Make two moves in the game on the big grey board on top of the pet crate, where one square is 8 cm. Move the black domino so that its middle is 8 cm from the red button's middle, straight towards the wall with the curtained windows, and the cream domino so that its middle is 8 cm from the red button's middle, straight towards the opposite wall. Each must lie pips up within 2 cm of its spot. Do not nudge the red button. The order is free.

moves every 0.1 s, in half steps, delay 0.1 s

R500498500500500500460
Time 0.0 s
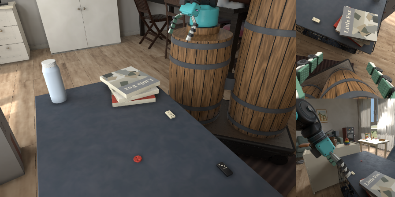C532 R535570503462590480441493581116

R498496488500504502460
R495492467497512504460
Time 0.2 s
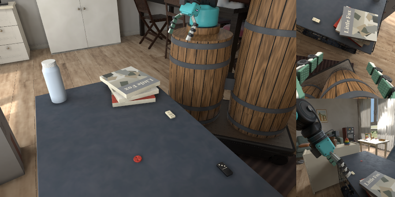C532 R535570503462590480442493581116

R491486442492524509500
R487482421487534518461
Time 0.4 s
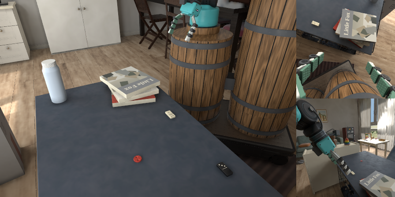C532 R534569499459589482447493585109

R485480417483540528500
R486480423482540536500
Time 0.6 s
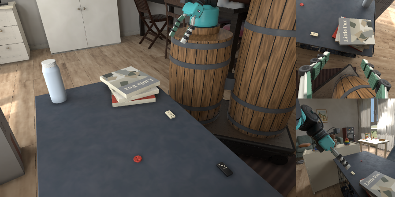C532 R533567490449584483461494592083

R489482433483536542500
R490482440486534546500
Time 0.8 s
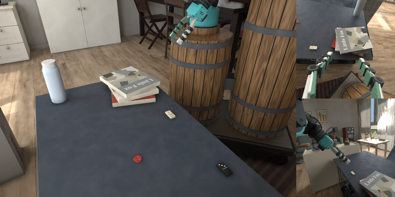C532 R531565482435575487476496597075

R489482443490532549500
R491484446492530549500
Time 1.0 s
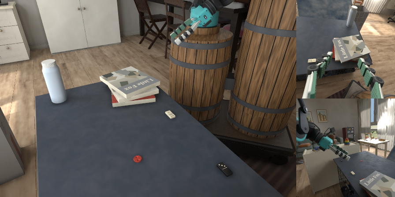C532 R530563475421561493489497599075

R490484448496526550500
R490484452500524549500
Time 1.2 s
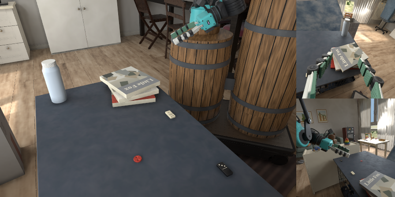C532 R529562469411545500500499600075

R493486458501520541500
R496488465501514531500
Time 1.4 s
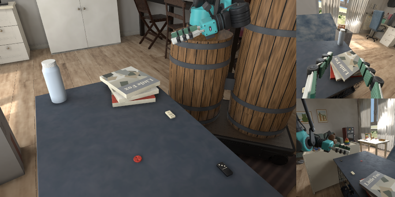C532 R528560463405529508509500600075

R495492479501510518500
R497496491503504509500
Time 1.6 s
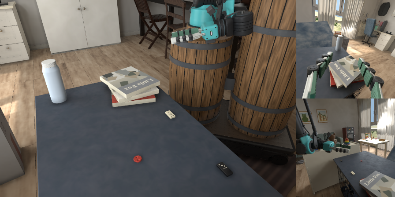C532 R527559460403519513513500599075

R500496500502500502500
hold
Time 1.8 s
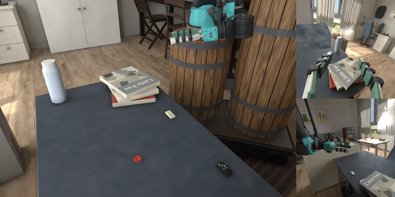C532 R527559459403517514514500599075

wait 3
R500496502
hold
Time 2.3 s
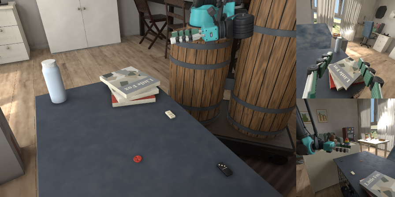C532 R527559459403517514514500599075

hold
R500500498
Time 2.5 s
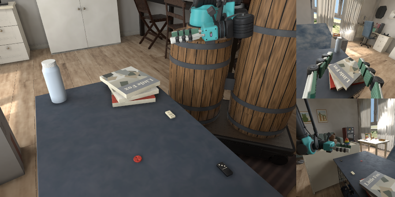C532 R527558460403517514514500599075

R500514486499496492500
R498530473499490484500
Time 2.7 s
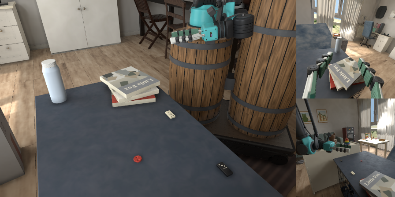C532 R527559459403518514514500599075

R498540465498486477500
R496546461499484471500
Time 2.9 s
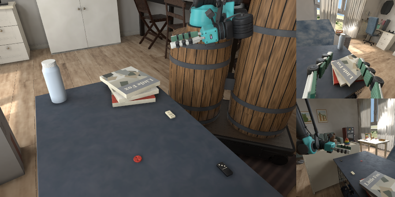C532 R526563455404525509509500600075

R496546461499482469500
R498544465499480467500
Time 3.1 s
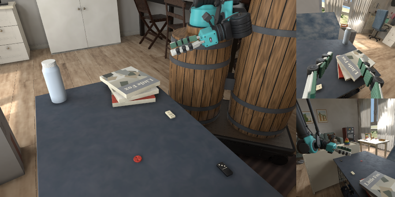C532 R526569451407536503503499600075

R499544467499480467500
R499542469501480468500
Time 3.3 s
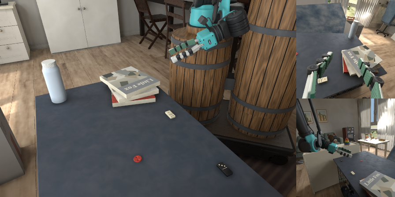C532 R525574447412547497496499600075

R501540470503480468500
R500540474503480468500
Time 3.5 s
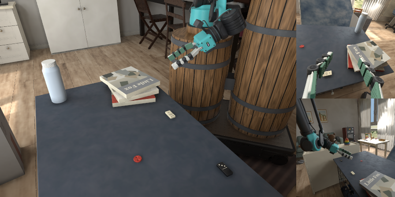C532 R525579443418557491488499599075

R500542474505480468500
R500542474507480469500
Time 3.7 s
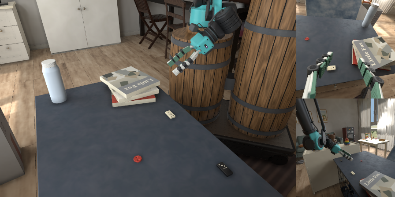C532 R525584440427567486481500598075

R500544474507482469500
R500546476507482469500
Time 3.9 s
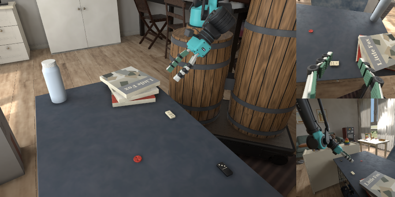C532 R525589437436575483474499597075

R500548478509480469500
R500552478511480471500
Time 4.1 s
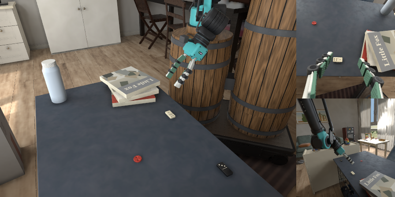C532 R525594434447583482467500594075

R498560477510482473500
R495564481510484475500
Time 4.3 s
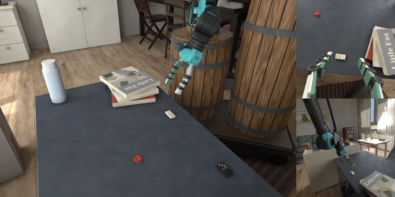C532 R525601431457588482460499592075

R496556489507490485500
R497540495
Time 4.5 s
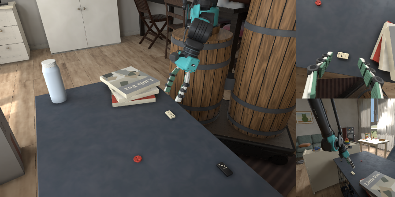C532 R524608429465592483455500589075

R498518498
R500502500
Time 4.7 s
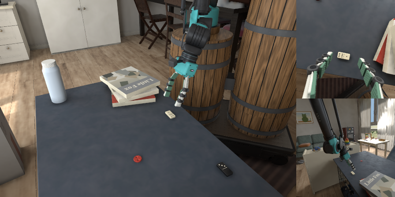C532 R524612429466593483455500589075

hold
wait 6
R502516498497500504500
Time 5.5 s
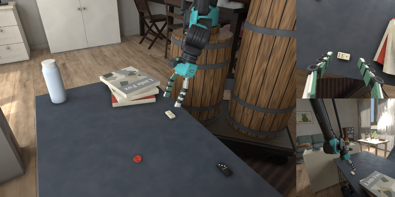C532 R524612429466593483455500589075

R501538494497500508500
R497548493497500508500
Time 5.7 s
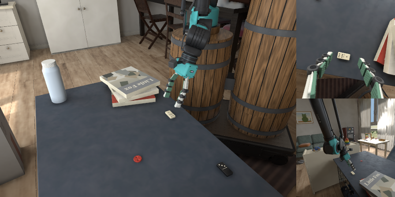C532 R524614429465592482455500589075

R493550495497500506500
R494540497497500504500
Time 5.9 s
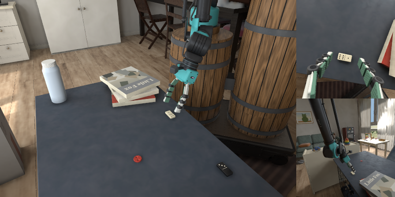C532 R523620428463591481455500589075

R498526498
R500510500
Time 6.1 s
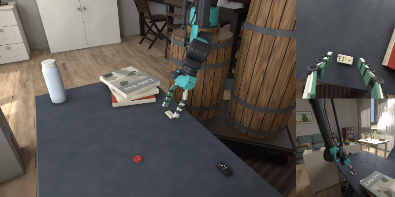C532 R522625427461590480455500589075

hold
hold
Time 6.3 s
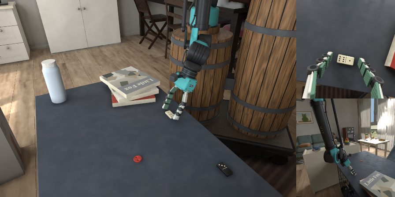C532 R522626427461590480455500589075

hold
R500498502500500500460
R500498502500500500460
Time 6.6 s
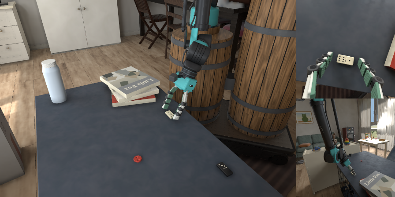C532 R522626427461590480455500589075

R502498500500500500460
hold
